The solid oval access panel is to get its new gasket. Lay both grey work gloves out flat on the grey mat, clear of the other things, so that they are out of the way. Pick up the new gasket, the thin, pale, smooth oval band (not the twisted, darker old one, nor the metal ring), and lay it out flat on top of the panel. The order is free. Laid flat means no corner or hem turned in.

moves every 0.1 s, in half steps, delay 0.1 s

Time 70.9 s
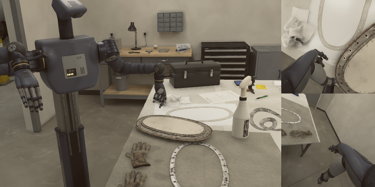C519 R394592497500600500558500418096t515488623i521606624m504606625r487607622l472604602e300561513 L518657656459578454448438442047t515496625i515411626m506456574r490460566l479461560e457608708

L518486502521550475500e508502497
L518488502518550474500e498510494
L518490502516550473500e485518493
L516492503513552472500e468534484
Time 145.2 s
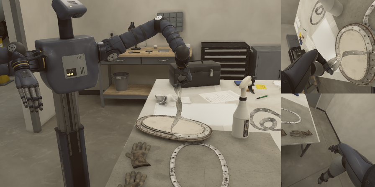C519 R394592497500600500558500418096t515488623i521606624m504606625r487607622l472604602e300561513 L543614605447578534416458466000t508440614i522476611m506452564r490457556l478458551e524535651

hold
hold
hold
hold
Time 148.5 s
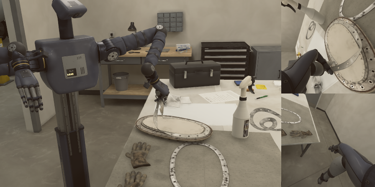C519 R394592497500600500558500418096t515488623i521606624m504606625r487607622l472604602e300561513 L519640618482590540404475512000t508440614i522476611m506452564r490457556l478458551e523549669

hold
hold
hold
hold
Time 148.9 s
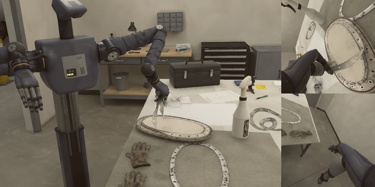C519 R393592497500600500558500418096t515488623i521606624m504606625r487607622l472604602e300561513 L519640618482590540404475512000t508440614i522476611m506452564r490457556l478458551e523549669

hold
hold
L506494500491500503500e487502528
L508490499484502508500e477492547
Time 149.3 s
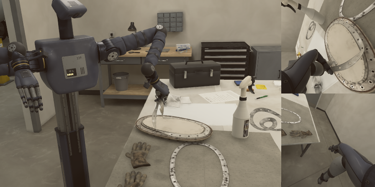C519 R394592496500600500558500418096t515488623i521606624m504606625r487607622l472604602e300561513 L520640618481591538404475513000t508440614i522476611m506452564r490457556l478458551e522549671

L508488497481502511500
L509486497477502513500i502508493
L513484495471502515500
L512486493470502517500
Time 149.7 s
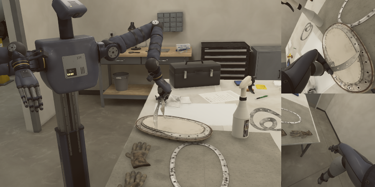C519 R394592497500600500558500418096t515488623i521606624m504606625r487607622l472604602e300561513 L522637616472594522407468520000t508440614i522476611m506452564r490457556l478458551e515538678

L513486495470502517500
L511490496468504516500
L509494497468506516500
L505502496469510514500
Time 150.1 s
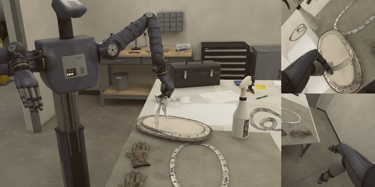C519 R393592497500600500558500418096t515488623i521606624m504606625r487607622l472604602e300561513 L523635614461592501413462531000t508440614i522477611m506452564r490457556l478458551e507530682

L500508496468512512500
L494518496473516508500
L489528498477518502500
L483534500485518499500
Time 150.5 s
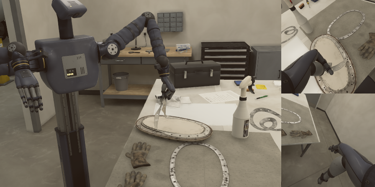C519 R393592497500600500558500418096t515488623i521606624m504606625r487607622l472604602e300561513 L522639613455588488419466548000t508440614i522477610m506452564r490457556l478458551e506531685

L482534502491516499500
L481536505496514500500
L481536505500512500500
L481536505503510503500
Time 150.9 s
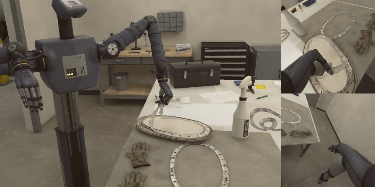C519 R394592497500600500558500418096t515488623i521606624m504606625r487607622l472604602e300561513 L518647614454588489425468558000t508440614i522477610m506452564r490457556l478458551e509537685

L483534506505508507500
L484534508507506508500
L484534508510502509500
L481534507509494512500
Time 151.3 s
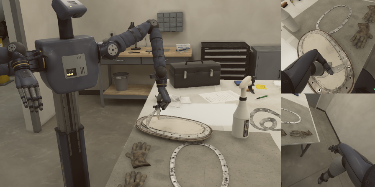C519 R394592497500600500558500418096t515488623i521606624m504606625r487607622l472604602e300561513 L514654616448586495430461559000t508440614i522477610m506452564r490457556l478458551e513543684

L480532509507488514500
L477528513506480515500
L475524513501472515500
L477520513498468511500
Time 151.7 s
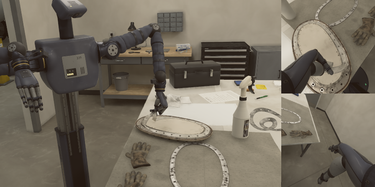C519 R394592497500600500558500418096t515488623i521606624m504606625r487607622l472604602e300561513 L509660618440580490427451547000t508440614i522477610m506452564r490457556l478458551e514547684

L477516513497466510500
L477510513496466506500
L476508511493466505500
L476506509492466503500
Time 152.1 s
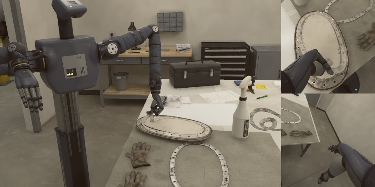C519 R394592497500600500558500418096t515488623i521606624m504606625r487607622l472604602e300561513 L504663620441576472420448529000t507440615i522477610m506452564r490457556l478458551e511550689

L478504510492466503500i501507495
L485502506494476500500
hold
L500502500500498500500i502510491
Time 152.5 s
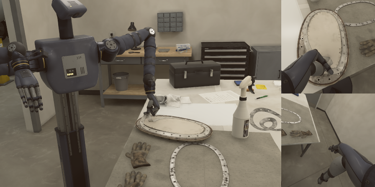C519 R393592497500600500558500418096t515488623i521606624m504606625r487607622l472604602e300561513 L501663620446574459416449518000t507440615i522475612m506452564r490457556l478458551e506554695

hold
hold
L495498498508498499500i502508493
L488498496516494498500
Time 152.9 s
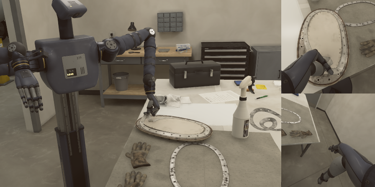C519 R394592497500600500558500418096t515488623i521606624m504606625r487607622l472604602e300561513 L501664620447575461416448516000t507440615i522476611m506452564r490457556l478458551e506554695

L483498494521492499500
L485498493521492499500
L485498493521494499500
L485498493521494499500t510483490m501502500
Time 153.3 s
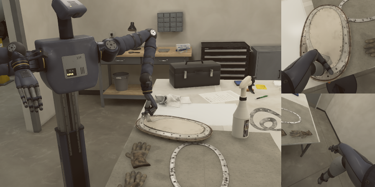C519 R393592497500600500558500418096t515488623i521606624m504606625r487607622l472604602e300561513 L497663619450581470415448503000t507440615i522476611m506452564r490457556l478458551e509557693

L490500495515496501500t508489494i500501500m501503502r500501501l501501501
Lt508508503i496480510m500504506r500502504l501502504
Lt505526508i494463513m500505510r500502508l500501505
Lt504530509i493457514m500505508r500501505l501502507
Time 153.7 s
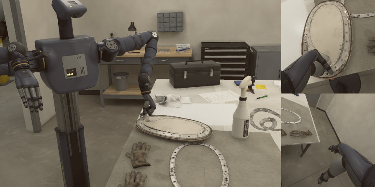C519 R394592497500600500558500418096t515488623i521606624m504606625r487607622l472604602e300561513 L496663619450583474415448498000t506446616i521470614m506455568r490459560l479460554e511559691

Lt507532508i493455512m500502505l500501505
Lt510527505i495464505m500500502r500500502
Lt507515502i499493501r500501504
Lt504494498i502516497m500499501r500501502
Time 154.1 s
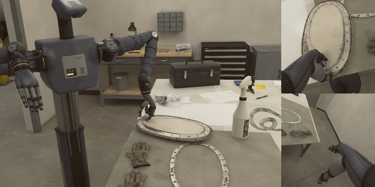C519 R394592497500600500558500418096t515488623i521606624m504606625r487607622l472604602e300561513 L496663619450582474415447498025t514480625i514423625m506457573r490459564l478461559e511559691

Lt503473493i505535491m500500498r500500499l501500498
Lt499496500i500502500m500500501r500500501l501500500
Lt499498500i500499501m500500501r500500501
Lt500491497i501506498m500500499r500500499l500500499
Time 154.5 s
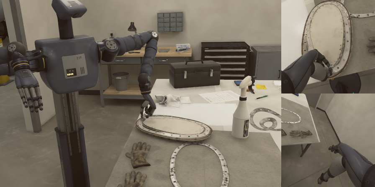C519 R393592497500600500558500418096t515488623i521606624m504606625r487607622l472604602e300561513 L496663619450582474415447498006t516469623i516440624m506457574r490460565l479461559e511559691

Lt501481494i503519493m500500497r500500497l500500497
Lt501489497i502511496
Lt500498500i500502500m500500497r500500497l501499498
Lt500501501i500499501m500500497r500500497l501499498
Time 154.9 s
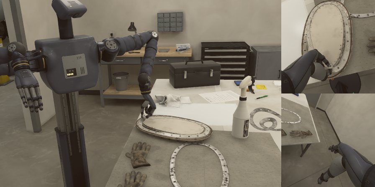C519 R394592497500600500558500418096t515488623i521606624m504606625r487607622l472604602e300561513 L496663619450582474415447498000t516462621i517447622m506457571r490460562l479461556e511559691

Lt499503502i499498502m500500497l501499498
Lm500500497r500499497l500500498
Lt500503501i500498501r500499499l500499499
Lt500501501i500499501m500500499
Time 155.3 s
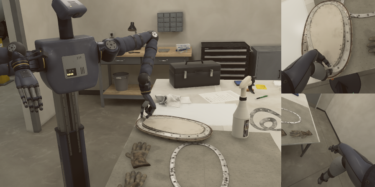C519 R394592497500600500558500418096t515488623i521606624m504606625r487607622l472604602e300561513 L496663619450582474415447498000t515465623i516445624m506456567r490459559l479460554e511559691

Lm500500501r499499501l500500501
L500498500t500504501i499495501m500500502r500500502
L500496500t500512501i499486501m500500505r500500504l501502503
L503494501t500518501i499479501m500500505r500501505l501502503
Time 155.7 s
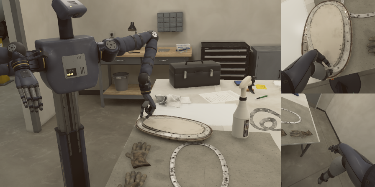C519 R394592497500600500558500418096t515488623i521606624m504606625r487607622l472604602e300561513 L496663619450582474415447498006t515469624i516440625m507457569r490459561l479460555e511559691

L504494500t500516500i499481500m500500505r500501505l500500502
L504494500m500500502r500500502l500500502
L504496500m500500502r500500502l500500502
L504494500t500502500
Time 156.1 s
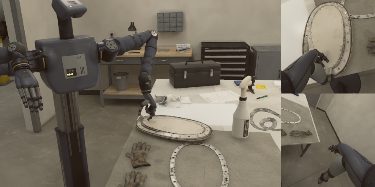C519 R393592497500600500558500418096t515488623i521606624m504606625r487607622l472604602e300561513 L497662619450582474415448498031t515485624i515421625m507457574r490460566l479461558e510557692

L504494500
L504494499l500500501
L504494499
L503496501
